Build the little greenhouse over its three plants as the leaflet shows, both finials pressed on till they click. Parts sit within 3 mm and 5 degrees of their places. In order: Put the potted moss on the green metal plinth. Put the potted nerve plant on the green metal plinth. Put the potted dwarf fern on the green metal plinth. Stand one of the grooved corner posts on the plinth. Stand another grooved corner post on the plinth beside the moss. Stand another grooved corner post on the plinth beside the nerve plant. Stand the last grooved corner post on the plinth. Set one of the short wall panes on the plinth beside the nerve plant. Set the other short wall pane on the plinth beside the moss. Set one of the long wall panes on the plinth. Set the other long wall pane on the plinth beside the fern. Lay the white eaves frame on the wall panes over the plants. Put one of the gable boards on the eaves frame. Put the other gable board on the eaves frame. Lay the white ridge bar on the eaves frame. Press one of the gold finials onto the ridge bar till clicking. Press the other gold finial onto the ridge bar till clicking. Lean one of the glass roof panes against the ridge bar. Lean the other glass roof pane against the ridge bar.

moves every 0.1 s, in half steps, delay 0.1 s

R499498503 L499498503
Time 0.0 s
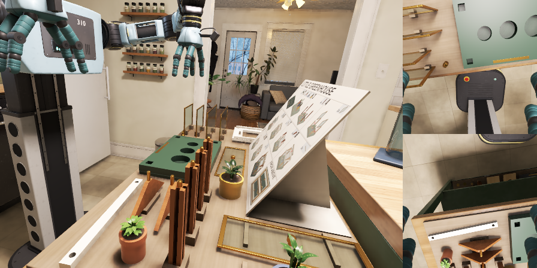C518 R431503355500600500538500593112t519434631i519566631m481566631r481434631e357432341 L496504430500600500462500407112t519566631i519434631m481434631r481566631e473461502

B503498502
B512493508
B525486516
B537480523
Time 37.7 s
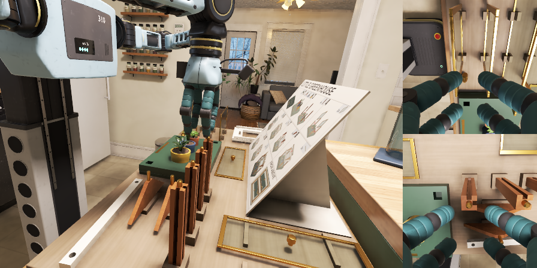C518 R506530353500600500477500403028t519478631i519522631m481522631r481478631e441471312 L500524473496598483597500477014t519515631i519485631m481485631r481515631e454473542

R498558498500500498500t500505500i500495500m500495500r500505500
R498538498t500503500i500497500m500497500r500503500
Rt500509497i500484495m500484495r500516495
R498506500t500504500i500496500m500496500r500504500
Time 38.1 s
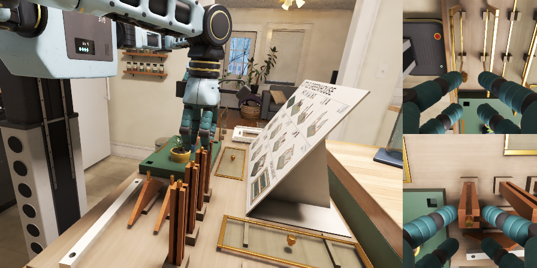C518 R506537352500600500477500403018t519482630i519517630m481516630r481483630e441474312 L500524473496598483597500477014t519515631i519485631m481485631r481515631e454473542

Ri500497501m500497501r500503501
R498500500t500497501i500504501m500500502r500500502
Rt500506497i500488495m500490496r500510496
Rt500516493i500474487m500476487r500524487
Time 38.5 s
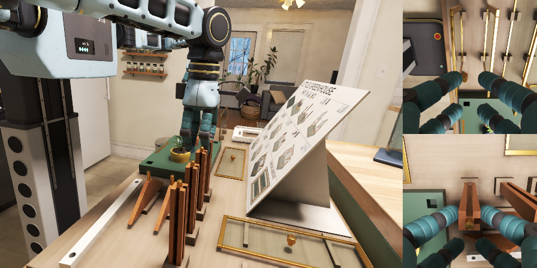C518 R506537353500600500477500403017t519483631i519516631m481513631r481487631e442474312 L500524473496598483597500477014t519515631i519485631m481485631r481515631e454473542

R498494498t500525487i500464477m500467477r500533477
R498474498i500466479m500473482r500527482
R498450502500502500500
R503440522500514500500t499522489
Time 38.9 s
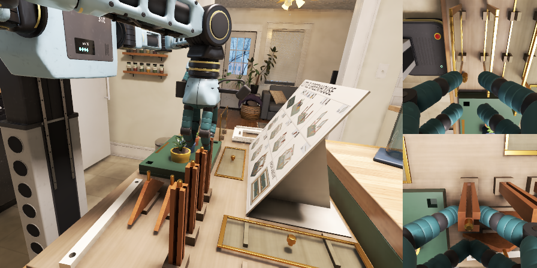C518 R506534352500600500477500403011t519486629i519513630m481505627r481495627e441473311 L500524473496598483597500477014t519515631i519485631m481485631r481515631e454473542

R508444547500528500500e528470527
R516452587500552500500e549472549 Le502498498
R523454622498572500500
R529456647498586500500
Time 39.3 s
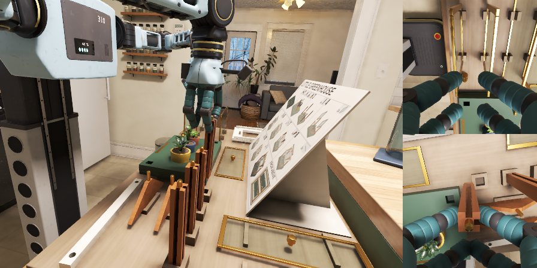C518 R508527361500600500460500408011t518486629i519513630m481505627r481495627e445470315 L500524473496598483597500477014t519515631i519485631m481485631r481515631e454474542

R532458661498592500500
R530470665500596500500
R531486667500596500500
R530508665500598500500
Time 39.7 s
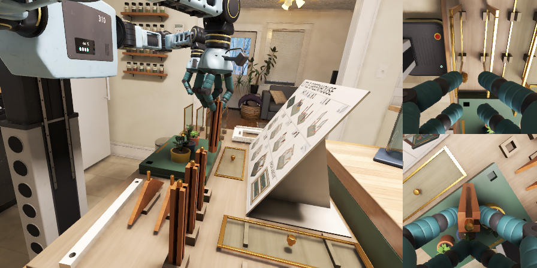C518 R514521386499600498420498440011t518486629i519513630m481505627r481495627e457466331 L500524473496598483597500477014t519515631i519485631m481485631r481515631e454473542

R532524665500596500500
R532532661502596498500
R530534653502592498500
R525530630502578498500i499467479m500475483r500525483
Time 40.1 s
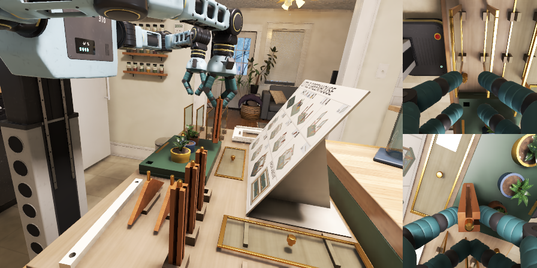C518 R520525416497600499400497496011t518486629i519513630m481505627r481495627e466469363 L500524473496598483597500477014t519515631i519485631m481485631r481515631e454473542

R519524598502560498500
R510516559502538498500
hold
hold
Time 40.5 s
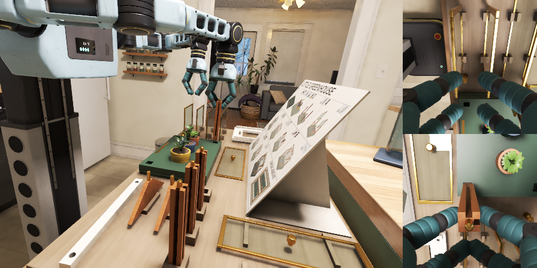C518 R523528429496600500403496523011t518486629i519513630m481505627r481495627e465472381 L500524473496598483597500477014t519515631i519485631m481485631r481515631e454473542

hold
hold
R498498498500500498500
R497500496
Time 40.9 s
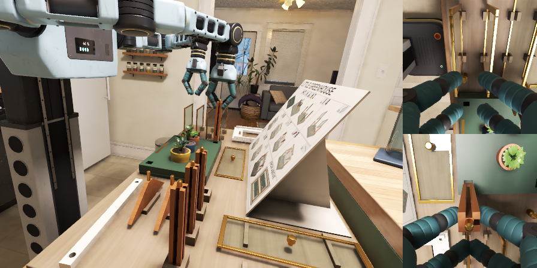C518 R523528429497600501403497524011t518486629i519513630m481505627r481495627e465472381 L500524473496598483597500477014t519515631i519485631m481485631r481515631e454473542

R496500493t501522490i499467479
R496502491i499467479
R496504491i499467479
R495508495t500521490i499467479
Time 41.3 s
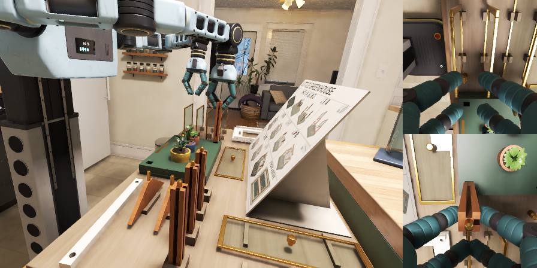C518 R523529429498600500403498524011t519486629i519513630m481505627r481495627e465472380 L500524473496598483597500477014t519515631i519485631m481485631r481515631e454473542

R495512497i499468480m500476484r500524484
R496518499i499468480
R496522501498500498500t500520490i498468480m500477484
R494524501i498469481r500523485
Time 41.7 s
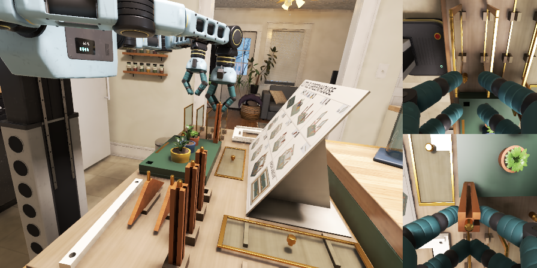C518 R523531429498600500403498524011t519486629i519513630m481505627r481495627e465473380 L499524473496598483597500477014t519515631i519485631m481485631r481515631e454473542

R494528501496500499500t500520491i498468481
R498530500t500521490i500468480m500476484r500524484
Ri500467479m500475483r500525483
hold
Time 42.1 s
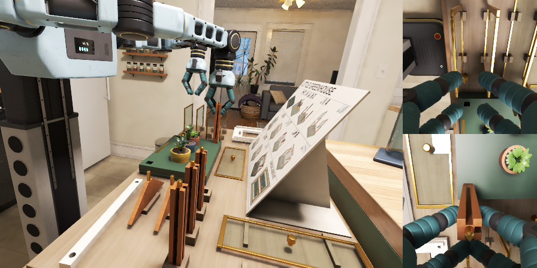C518 R523534429498600498403499524010t519486629i519513630m481505627r481495627e464474382 L500524473496598483597500477014t519515631i519485631m481485631r481515631e454473542

hold
hold
hold
R498500498
R498496498
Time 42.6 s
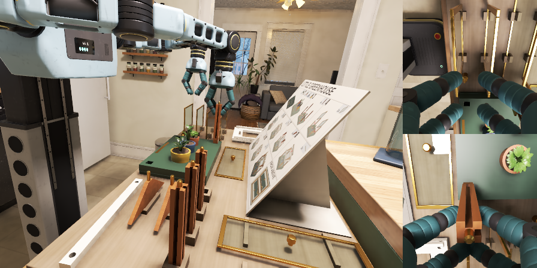C518 R523534429498600498403499524010t519486629i519512629m481505627r481495627e464474382 L499524473496598483597500477014t519515631i519485631m481485631r481515631e454473542

R498492498
R497488496
R495488497i500468480
hold
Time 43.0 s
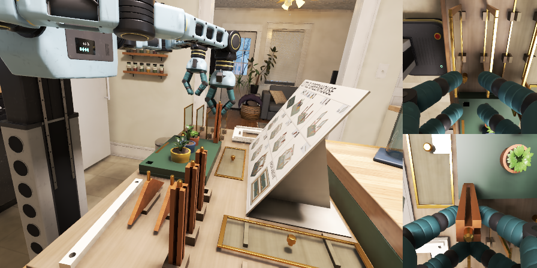C518 R523533429498600498403499524010t519486629i519512629m481505627r481495627e465473381 L500524473496598483597500477014t519515631i519485631m481485631r481515631e454473542

hold
hold
Ri500469481m500476484r500524484
hold
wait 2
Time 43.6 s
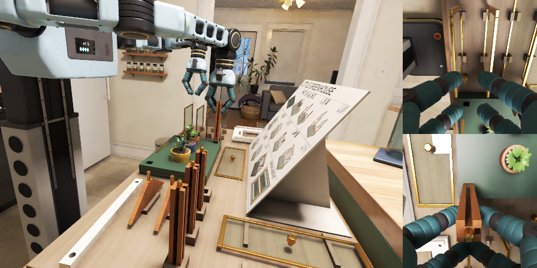C518 R523532429498600498403499524009t519487629i519512629m481505627r481495627e465473381 L500524473496598483597500477014t519515631i519485631m481485631r481515631e454473542

hold
R495498497
hold
Rt499519491i500470482m500477485r500523485
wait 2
R494500501500498500500
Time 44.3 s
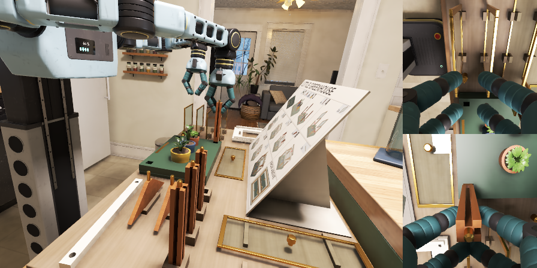C518 R523532429498600498403499524009t518487629i519512629m481505627r481495627e465473381 L500524473496598483597500477014t519515631i519485631m481485631r481515631e454473542

R493500504500496498500
R493502504
R494504501
R496508499
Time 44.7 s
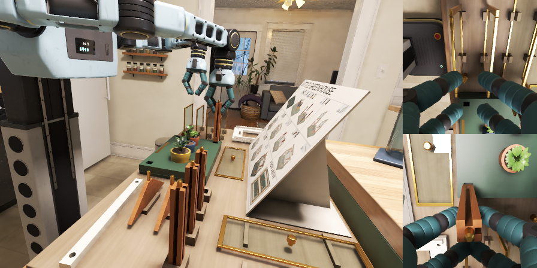C518 R523533430499600498403499522010t518486629i519512629m481505627r481495627e465473381 L500524473496598483597500477014t519515631i519485631m481485631r481515631e454473542

R495512497
R497518496502500500500
R497520495504500501500
R497520495
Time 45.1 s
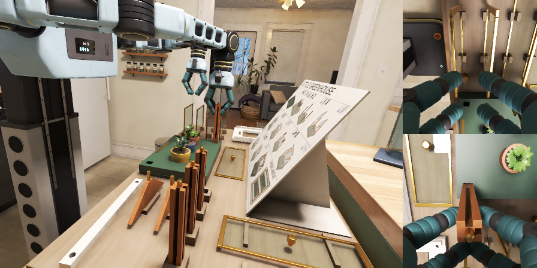C518 R522534430499600498402499522010t518486629i519512630m481505627r481495627e465474381 L500524473496598483597500477014t519515631i519485631m481485631r481515631e454473542

R496518493504500501500
hold
hold
R496500499
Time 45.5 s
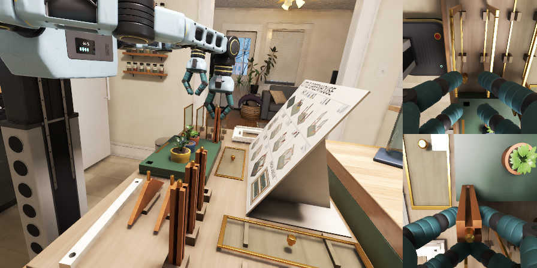C518 R523538429498600500402498522010t518486629i519512629m481505627r481495627e465476379 L500524473496598483597500477014t519515631i519485631m481485631r481515631e454473542

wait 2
Rt500510496i500484493m500488494r500512494
Rt500499500i500501500m500499500r500499500
Rt500498500i500502500m500502500r500498500
Rt500496500i500504500m500504500r500496500
hold
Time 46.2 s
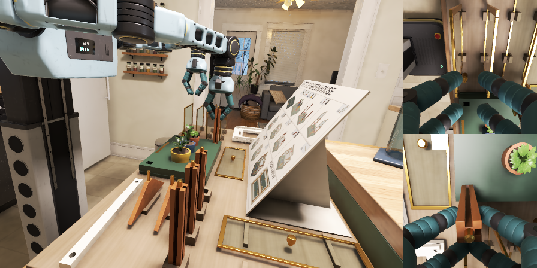C518 R522538429498600500402498522015t518484629i519515630m481507628r481492628e465476379 L500524473496598483597500477014t519515631i519485631m481485631r481515631e454473542

hold
Ri500502500m500506501r500494501
Rt500499501i500503501m500509502r500492502
R497484496t500498501i500503501m500509502r500491502
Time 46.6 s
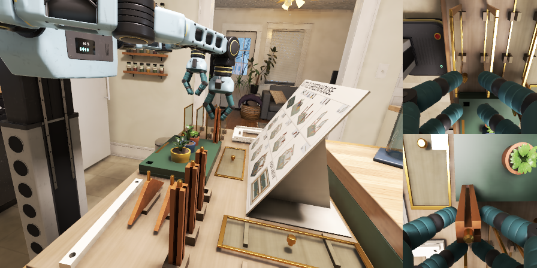C518 R522538429498600500402498522019t518482629i519517630m481511628r481488628e465476379 L500524473496598483597500477014t519515631i519485631m481485631r481515631e454473542

R497458496i500503501m500507502r500493502
R495432487t500498501i500503501m500506502r500494502
R491416469m500504501
R486420435
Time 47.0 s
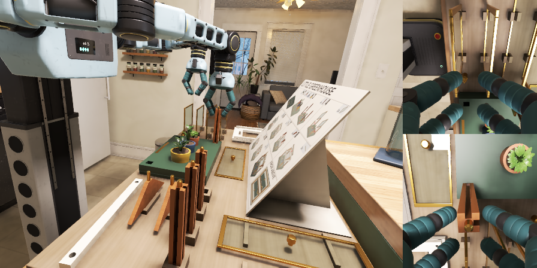C518 R523531429499600500402499522025t518479631i519521631m481520631r481480631e466472376 L500524473496598483597500477014t519515631i519485631m481485631r481515631e454473542

R480438396500502498500t501499500i500501500
R475462362
R471482343
R470496335
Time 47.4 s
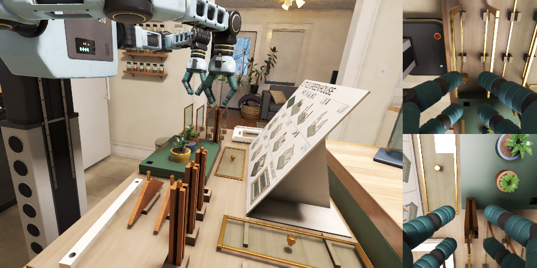C518 R520522413500600500403500523027t519478631i519522631m481522631r481478631e465466354 L500524473496598483597500477014t519515631i519485631m481485631r481515631e454473542

R470504335
R470510335
R469512333
R469512333
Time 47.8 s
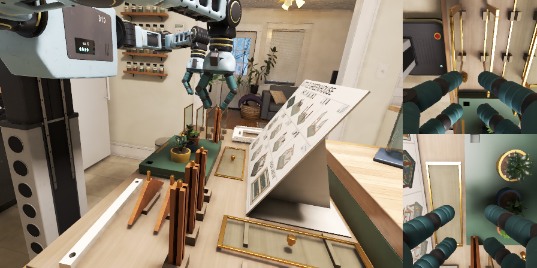C518 R516522390501600501403501523027t519478631i519522631m481522631r481478631e460466336 L500524473496598483597500477014t519515631i519485631m481485631r481515631e454473542

R471512332498500500500e428500399
R472514334
R470514339
R474514358
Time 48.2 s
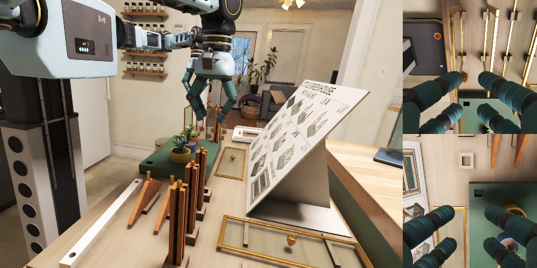C518 R511524360501600500403501523027t519478631i519522631m481522631r481478631e445467315 L500524473496598483597500477014t519515631i519485631m481485631r481515631e454473542

R478514386
R484512422
R489508457
hold
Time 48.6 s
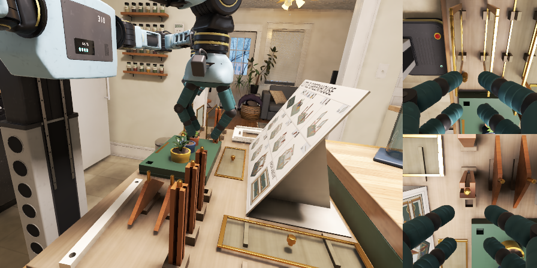C518 R508526342501600500403501523027t519478631i519522631m481522631r481478631e438469309 L500524473496598483597500477014t519515631i519485631m481485631r481515631e454473542

hold
hold
hold
hold
hold
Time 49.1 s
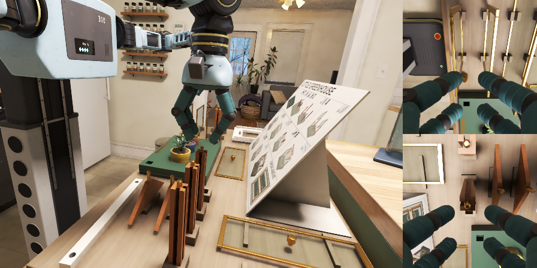C518 R508527341500600500403500523027t519478631i519522631m481522631r481478631e438469309 L500524473496598483597500477014t519515631i519485631m481485631r481515631e454473542

R500500500
hold
R500500502
hold
R498498500
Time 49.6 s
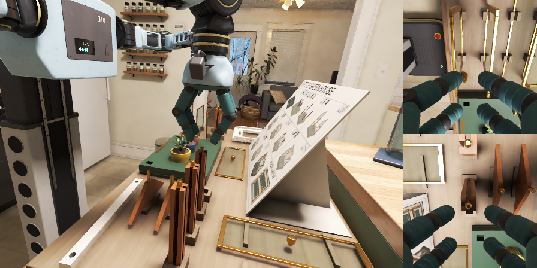C518 R508527341500600500403500523027t519478631i519522631m481522631r481478631e438469309 L500524473496598483597500477014t519515631i519485631m481485631r481515631e454473542

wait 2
R498522498
R500546498
R500560498
R500556498t500505500i500495500m500495500r500506500
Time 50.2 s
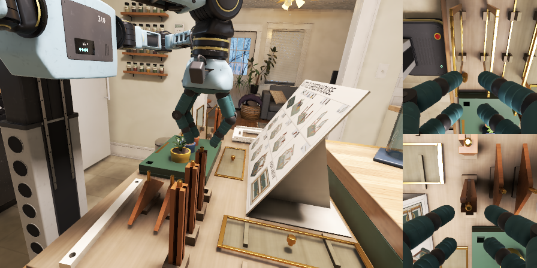C518 R508531341500600500403500523027t519478631i519522631m481522631r481478631e439471309 L500524473496598483597500477014t519515631i519485631m481485631r481515631e454473542

R498538498t500510500
Rt500504500i500495500m500495500
Rt500505500i500495500m500495500r500506500
Rt500501500i500495500m500495500
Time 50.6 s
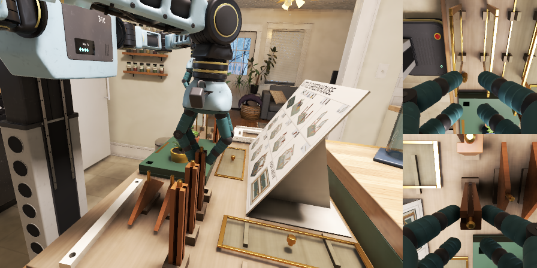C518 R508537341500600500403500523016t519485631i519517631m481517631r481484631e439473309 L500524473496598483597500477014t519515631i519485631m481485631r481515631e454473542

R498500500t500504499i500494498m500494498r500506498
Rt500512495i500480491m500482492r500518491
Rt500520490i500470483m500473484r500527483
R498496500t500518492i500473486m500480489r500520488
